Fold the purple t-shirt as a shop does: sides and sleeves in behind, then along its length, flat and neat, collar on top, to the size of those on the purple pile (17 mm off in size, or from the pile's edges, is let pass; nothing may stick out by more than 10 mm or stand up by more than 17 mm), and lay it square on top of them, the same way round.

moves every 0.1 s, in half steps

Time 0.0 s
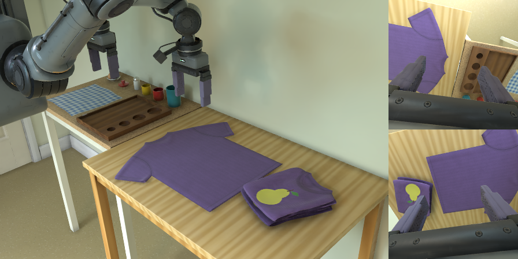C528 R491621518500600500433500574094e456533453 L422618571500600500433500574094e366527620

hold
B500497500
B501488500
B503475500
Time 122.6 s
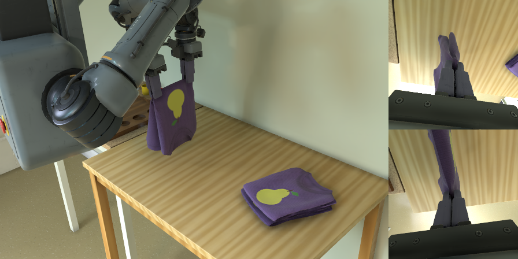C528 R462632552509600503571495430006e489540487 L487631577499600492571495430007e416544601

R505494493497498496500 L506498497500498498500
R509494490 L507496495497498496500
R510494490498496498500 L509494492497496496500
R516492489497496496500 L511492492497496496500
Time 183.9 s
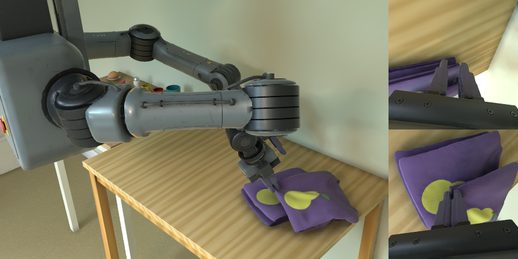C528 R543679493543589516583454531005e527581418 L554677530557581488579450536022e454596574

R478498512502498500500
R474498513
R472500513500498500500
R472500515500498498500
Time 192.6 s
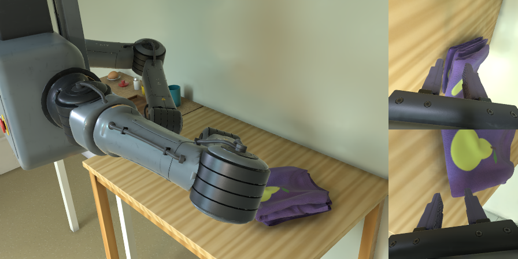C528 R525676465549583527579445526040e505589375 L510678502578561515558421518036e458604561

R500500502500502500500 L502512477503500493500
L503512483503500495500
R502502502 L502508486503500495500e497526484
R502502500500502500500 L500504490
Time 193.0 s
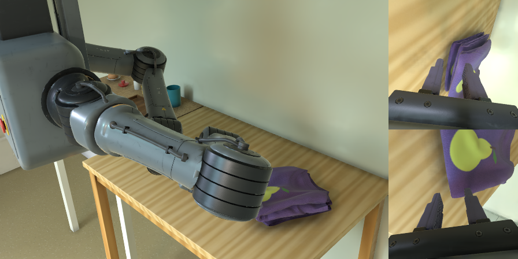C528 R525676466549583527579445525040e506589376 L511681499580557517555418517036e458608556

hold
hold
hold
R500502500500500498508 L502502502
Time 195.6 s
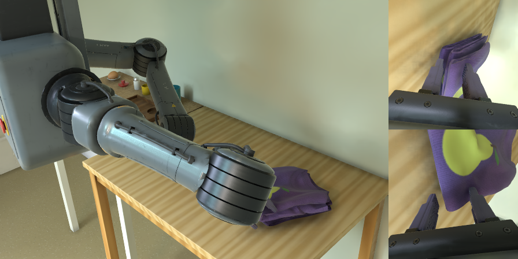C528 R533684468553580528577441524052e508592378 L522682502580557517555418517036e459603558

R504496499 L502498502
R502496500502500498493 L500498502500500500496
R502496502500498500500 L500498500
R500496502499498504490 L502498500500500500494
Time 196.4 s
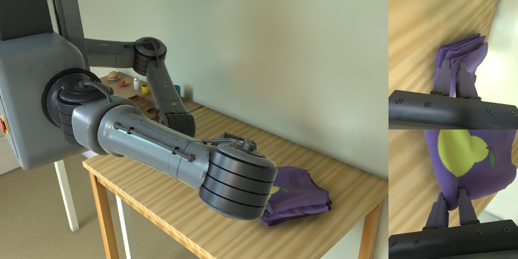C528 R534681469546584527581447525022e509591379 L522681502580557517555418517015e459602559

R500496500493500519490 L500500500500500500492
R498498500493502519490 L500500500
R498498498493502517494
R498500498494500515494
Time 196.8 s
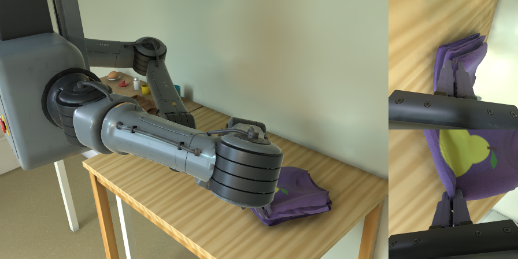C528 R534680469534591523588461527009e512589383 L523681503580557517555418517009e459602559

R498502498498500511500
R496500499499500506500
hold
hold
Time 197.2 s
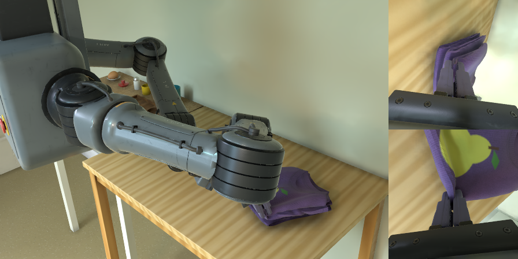C528 R534680468529593521590465527009e513588384 L523681502580557517555418517009e459602559

hold
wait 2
R500498500498498500500 L500498500500498500500
R502494500498496498500 L502492502500496500500
R504490501 L504488501
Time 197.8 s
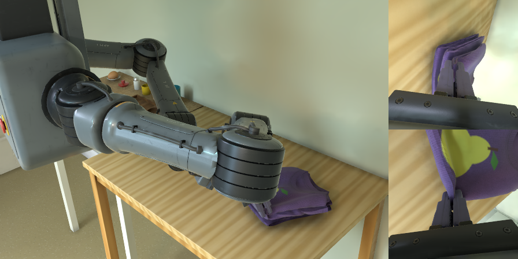C528 R534679468530593521589465529008e513588384 L523680503580557518555418518008e459603559

R504486501500500498500 L506486501500500502500
R505484503502500498500 L507482503500500502500
R507482503502500498500 L507478503
R509478505501500496500 L507478503498500502500
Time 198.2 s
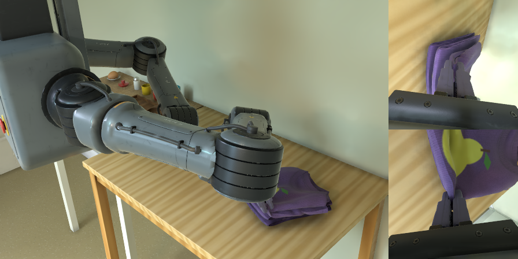C528 R535676469531592522588463529008e512587384 L524676503579558518556419518008e459602560

R511476506501500494500 L511476504e501482504
R511474506501500494500 L513474506
R513472504501500496500 L513470506
R515470506503500493500 L513470506500498502500
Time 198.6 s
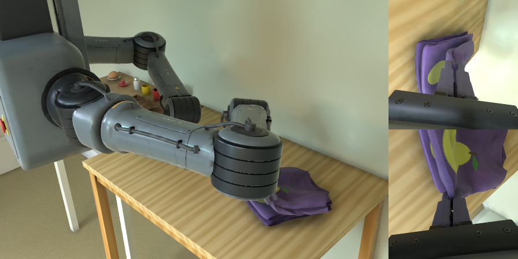C528 R538670470535591523587459528008e512585383 L527670504579559518556419518008e459598561

R517468507503500493500 L515468506
R517468507503498491500 L517466507498500502500
R520466509503498491500 L520464509498500502500
R522464510504500489500 L522462510500498502500
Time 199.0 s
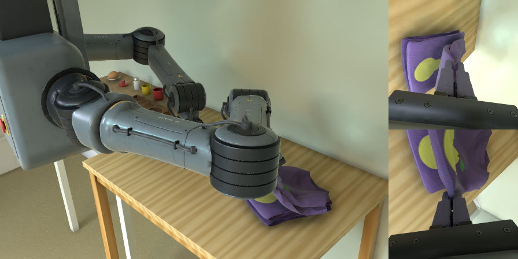C528 R542662472541588525584453528008e512584383 L531662506577561518558421519008e459595563

R526462510504500489500 L524462510e502474500
R528460509504498489500 L526460510498498502500
R531458513504498487500e500486500 L528460511
R533460515504498487500e500486502 L529460513500498502500
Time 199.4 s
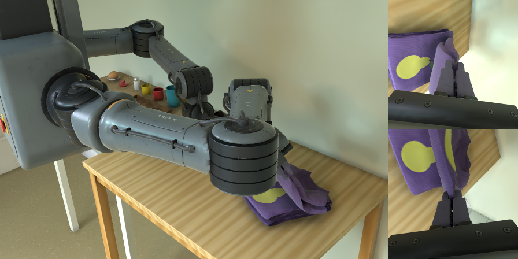C528 R548654474548583528579445528008e511582382 L537654508576562519559422520008e459589563

R535460514504496487500 L531460513500496502500
R535460514504496489500 L533460513
R535460514504498489500 L533458513498498500500
R537460516504498487500 L533460515498498500500
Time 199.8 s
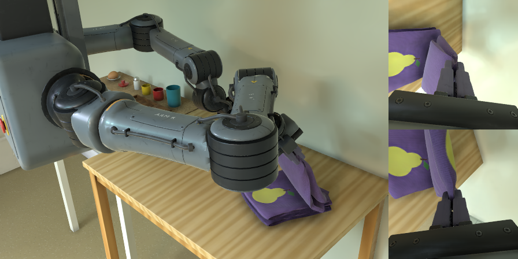C528 R556645478554578532573438528008e511580382 L544645511575563520559422522008e459585563

R540458518504498487500 L537458516500496500500
R543458517504498489500 L539458516
R543460517506498489500 L539458516500498502500
R542462517504496489500 L539462516
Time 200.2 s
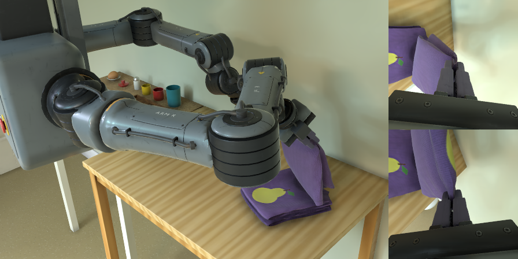C528 R566636481560572536567431527008e512579383 L552636515574564522560423523008e459580561

R542466517505496491500 L539466514498498500500
R542470517505498491500 L539470516
R540476518503498491500 L538476518500496500500
R537482516503498493500e506490511 L535482516
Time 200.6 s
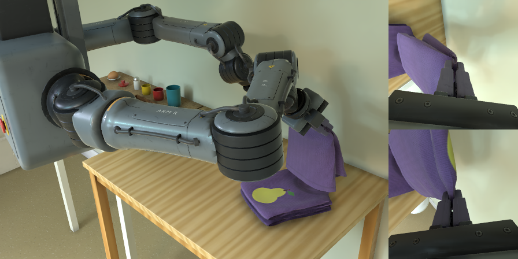C528 R574630485563567539562426526008e513578386 L561630518573564523559424525008e460578558

R537486514503498493500 L535486512e503486481
R535488514 L533488513500498498500
R533492515501498496500 L531488513502498498500
R531492513503498495500 L528492511
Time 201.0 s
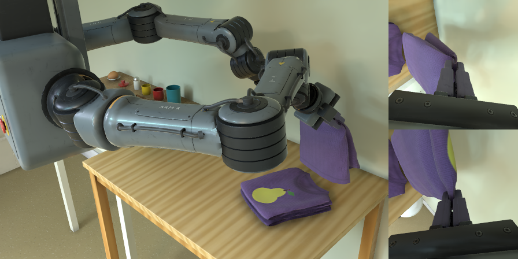C528 R582628488565564540559424526008e515577389 L568627521573564524559423525008e461576554

R528492511 L526492512
R528492511501500496500 L526494512500498498500
R526494510 L524494512501498496500
R522498508502498498500 L522496508
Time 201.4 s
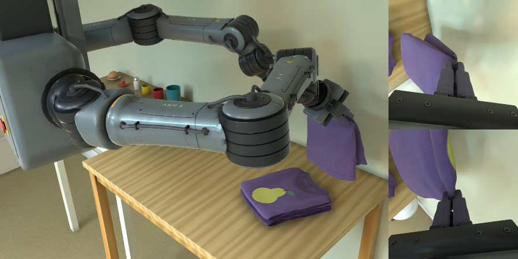C528 R588626491566562541557422526008e517577391 L574626523574562525557422525008e461576550

R520498509 L519496507
R517498507 L517498507
R515498507502500498500 L515500507500500498500
R513498506 L511500504
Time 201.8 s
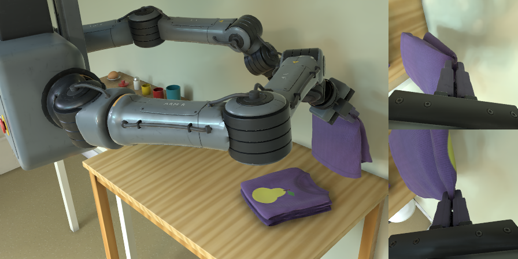C528 R592626493567562542556421525008e518577393 L577626525575562525557422525008e462577547

R511500504 L509500503
hold
L502500502
hold
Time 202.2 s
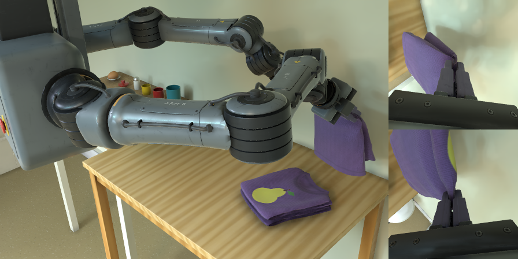C528 R593626493567561542556421525008e518577394 L578626525575562525557421525008e462577546

hold
hold
hold
hold
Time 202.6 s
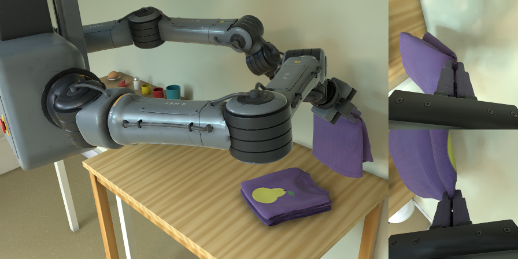C528 R593626493567561542556421525008e518577394 L578626525575562525557421525008e462577546

hold
hold
hold
hold
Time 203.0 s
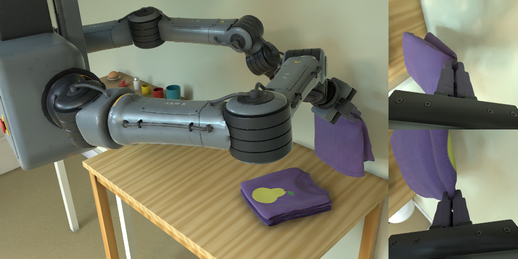C528 R593626493567561542556421525008e518577394 L578626525575562525557421525008e462577546

hold
hold
hold
hold
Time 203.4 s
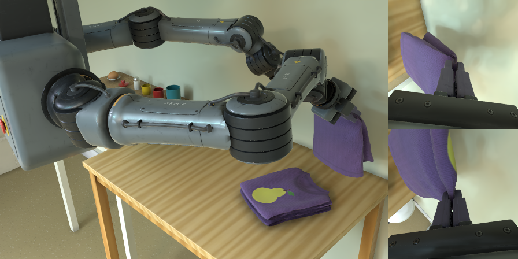C528 R593626493567561542556421525008e518577394 L578626525575562525557421525008e462577546

hold
hold
hold
R498504498 L498506500502498500500
R495512495 L496510499
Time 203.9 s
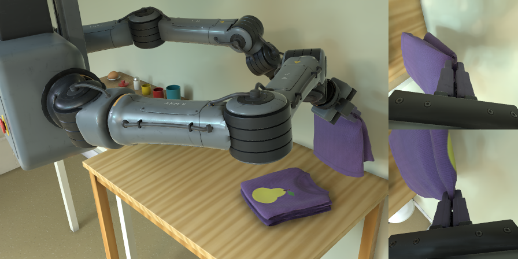C528 R593626493567561542556421525008e518577394 L578626525575562526556421525008e462577546

R493516493500502500500 L493514497500500498500
R493518495 L494514499500502498500
R491518497500502500500 L494514499
R489518496 L493514495500502500500
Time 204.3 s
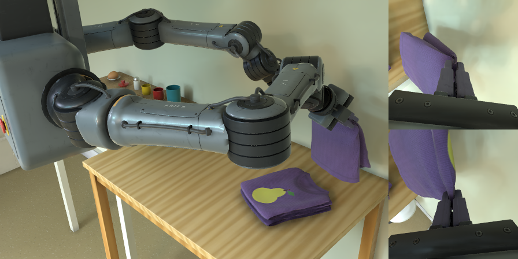C528 R591630492567561541557421524008e518578393 L577629525575561525556421525008e462579548

R489518494500502498500 L491516495500504500500
R487520494 L491516497
R487520494500504500500 L489518496500502502500
R485520493500504502500 L486518492
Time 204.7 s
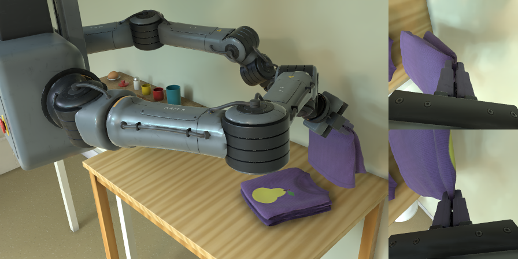C528 R588634491568561540557421523008e517580391 L574633524575561524557421523008e462580551

R483520493498502502500 L487518494498502502500
R482518491498502502500 L485518494498504502500
R481518493 L483516495
R480516491 L480516491
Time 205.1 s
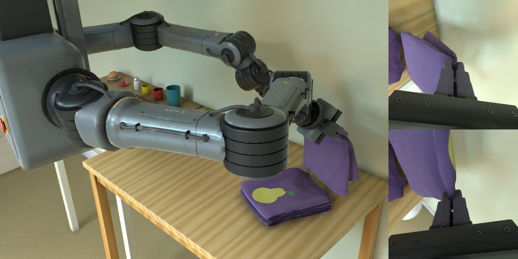C528 R584638489568562539558422523008e516581390 L571637522575562522558422523008e461582554

R480516491498500502500 L480516491
R480514491 L478514492498500502500
R476514492 L478514492
R476514490500500502500 L478514490500500502500e499500504
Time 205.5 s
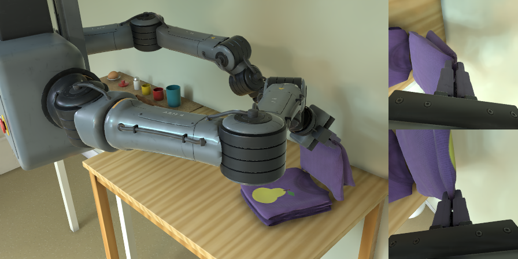C528 R579642487567563538559423524008e515582388 L566640521574563521559423523008e461583557

R478512490 L476512490500500502500e497494505
R478510492 L478508492e499502508
R476510492498500502500 L479510494498498502500e501506506
R478508492 L478510492
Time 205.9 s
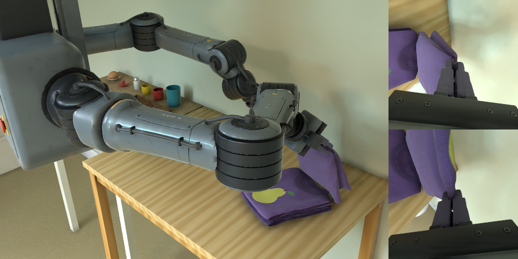C528 R574644485566565538561424524008e513583385 L561643519573564521560424524008e460583558

R480506491 L480508491
R483506493 L481506493500500502500
R489504496 L487504496
hold
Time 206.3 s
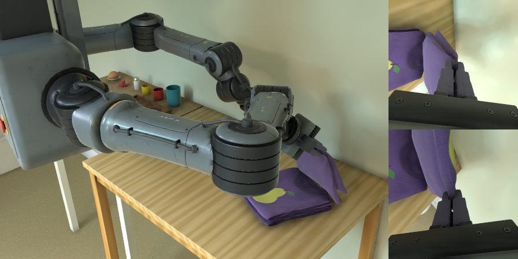C528 R571645483566565538561424524008e512584383 L557644517573565521561424524008e460584559

hold
hold
hold
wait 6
R492504499 L493504497498500502500
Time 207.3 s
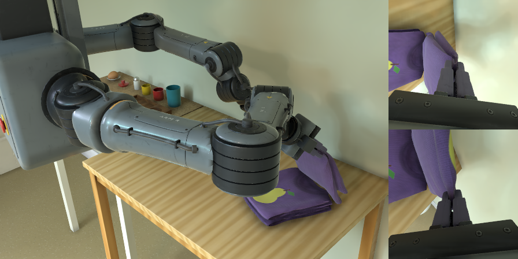C528 R571645483566565538561424524008e512584383 L557644517573565521561424524008e460584559

R486510498502500500500 L487508494495500505500
R483512495502500498500 L483512493495500509500
R483512493 L481514493497500509500
R481514493502498498500 L480516491497500509500
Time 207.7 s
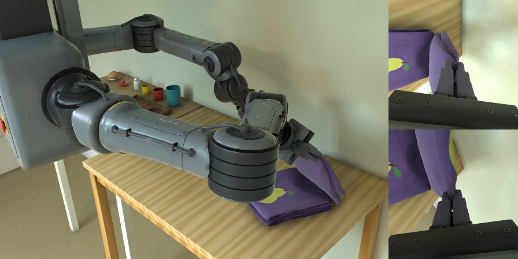C528 R567648482567564538560423523008e511585382 L553647515569570519565429526008e460585560

R478518492501498496500 L478516492496500511500
R476518492501500496500 L476518492496500511500
R476518492502500498500 L476522492496500511500
R476522490 L476524492496500511500
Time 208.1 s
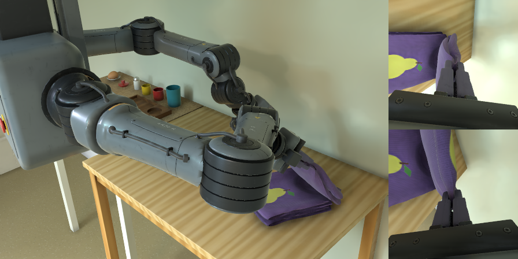C528 R562652480568562539558422523008e508587378 L548651514563576517571435528008e460587560

R476522490 L476524490495500509500
R474524492 L474524490495498509500
R474526492 L474526490496498511500
R476528490500498500500 L476530490498500511500
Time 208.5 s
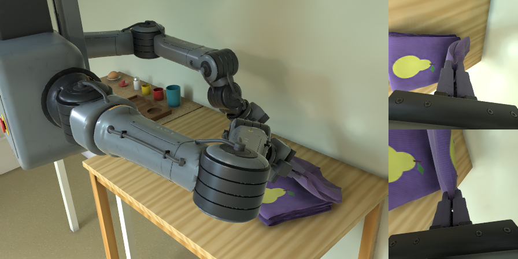C528 R556658478568562539558422523008e506589376 L543657511557581515575442531008e460590560

R476528490500498502500 L476530490497500509500
R476530490499500504500 L476530490497500507500
R478528492499500504500 L476530492497500507500
R481528493499498504500 L479530494497498507500
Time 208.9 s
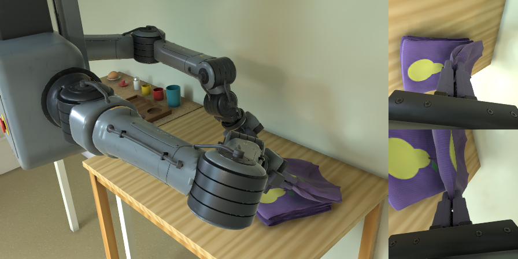C528 R551664476566564539560424524008e504591374 L538663509553584513578446532008e460594560

R481526493499498504500 L479528494497498507500e500508498
R481524493499500504500 L480526491497500507500
R481522493499500504500 L481524493497500505500
R483522495497500505500e505500503 L483524495499500504500
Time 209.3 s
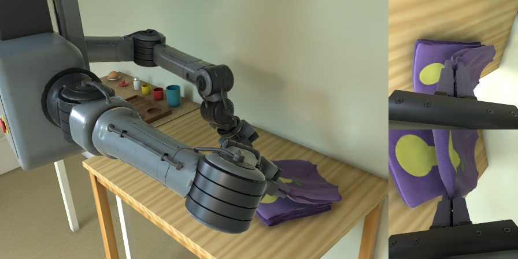C528 R547670475563567539563426525008e504592374 L533669508549586512580450534008e459596560

R483522495497500505500e505498507 L485522494499500504500
R487518494499498504500e500496502 L487520494499500504500
R487516494499498504500 L487518494
R489514496499500504500 L487516494498500502500
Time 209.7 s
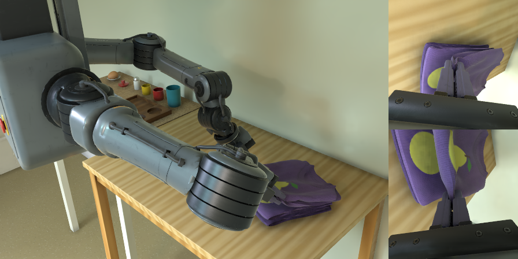C528 R544674474561570538565429527008e504591374 L530674506547588511581452534008e459599560

R489514498 L489514498
R496508499498500502500
L498502498
hold
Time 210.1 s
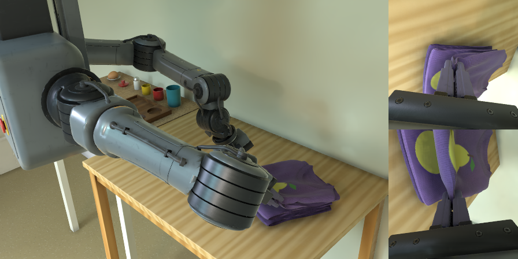C528 R543675473560571538566430528008e505591375 L529675506547588511581453534008e459600560

hold
R500494500 L500494502
R504488501 L503488504
R506482501 L507482503
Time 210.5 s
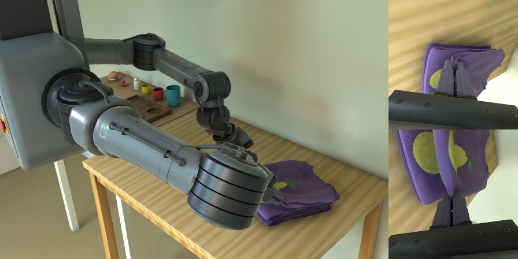C528 R543673474560571538566430528008e505591375 L530673507547588511581453534008e459599560

R506482501498500502500 L506480501502500498500
R507480503499500504500 L506478501
R509476505499500504500 L509476503501500496500
R511472502499500504500 L511472506
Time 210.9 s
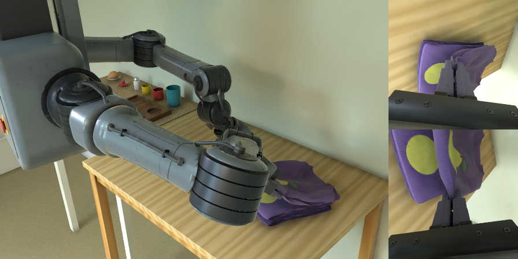C528 R545668474558573537567432528008e505589375 L531668507549586512580450534008e459597560

R511470504499500506500 L511470506499502496500
R513468504499498506500 L513468506499502496500e501468506
R515466506499498504500 L515464506499500496500e502458500
R517464505499500504500 L515462506499500496500e500462500
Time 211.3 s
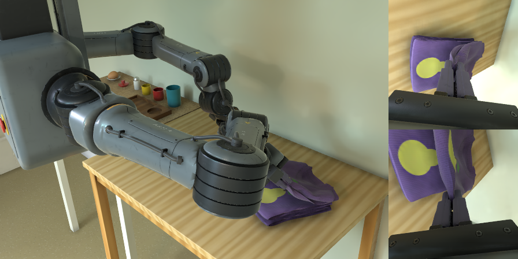C528 R548661475555575537570435529008e506587376 L534661508551585511579448533008e459590561

R518460509499500506500 L517460507499502496500
R520458509499498506500 L522458510499502496500
R526454510499498506500 L526452512499502496500
R530452511501498506500 L530452511497502496500
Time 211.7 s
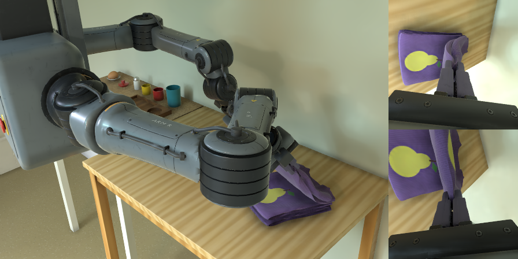C528 R553651477551578538572438530008e508584378 L539651510554584509578446532008e459585562

R531450513501498508500 L532448511497502496500
R531452513499498508500 L531450513497502496500
R531452513499498506500 L529450513
R525452516501498506500 L525452518498502498500
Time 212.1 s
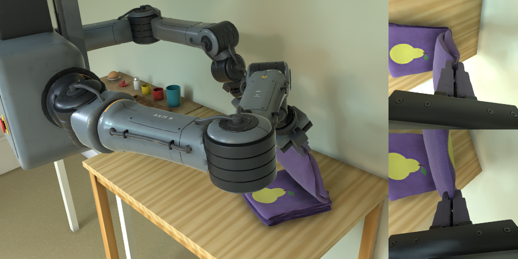C528 R560641480546580539575442531008e510580381 L546640513556583507577445532008e459580563

R519454517501498506500 L521454519498504498500
R514456522501500506500 L517454526496504501500
R508456525501502506500 L513456528496506501500
R503460528499504506500 L509460531496508503500
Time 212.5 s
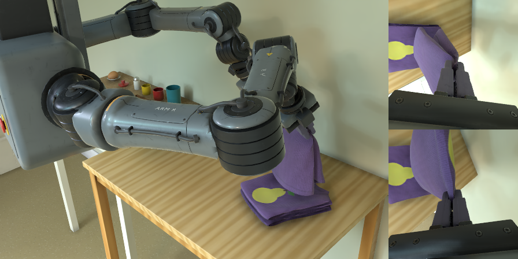C528 R562631485542582539578445530008e513576386 L549630519556583503579446530008e457575566

R497468529499506508500 L503468532495508505500
R489480530499506508500e516476534 L496478533495508507500
R477490534497506509500e516476536 L484488537495508507500
R463492545498506511500e518474548 L470492548495506509500e476488547
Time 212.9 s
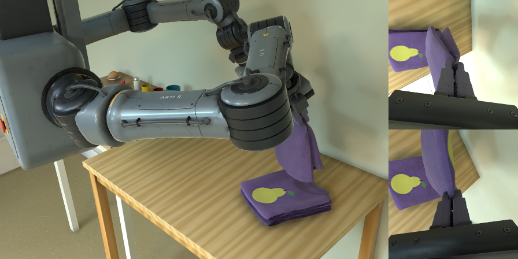C528 R558627492538585537583451527008e517571394 L547626527551586496583451527008e455573572

R451494557498506513500e520474557 L460494562496506511500e465476557
R442496567498506513500e522474567 L451496569494508513500e458470562
R437498568496506513500e519472574 L447498570494508513500e452462563
R440500563496506513500e512462571 L448498566496508513500e452464553
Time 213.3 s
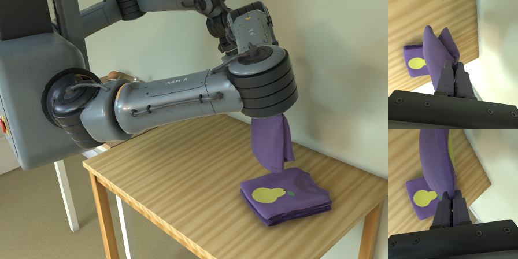C528 R546626507532589533588459524008e522565409 L537625542543590491588460524008e446566585

R445500556498506513500e505462566 L451500559496506513500e459478544
R450502551498506511500e502468560 L457504554496506511500e462480537
R451506547498506511500e498466557 L458506550498506511500e465480530
R455506544498504511500e497472553 L461506547498506511500
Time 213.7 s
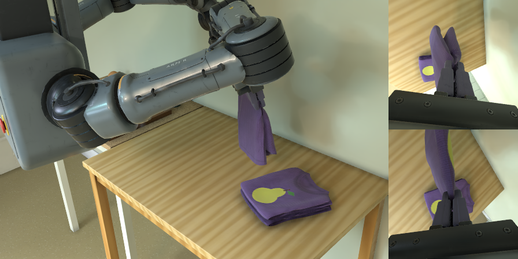C528 R534627518526592531592467521008e522557423 L527626553535593487592468521008e437562593

R458508542498504511500e499486551 L465508543498506511500
R462510539497504509500 L468510540497504509500
R465510534499504506500 L470510536499504508500
R467510530499504506500 L471510533499504506500
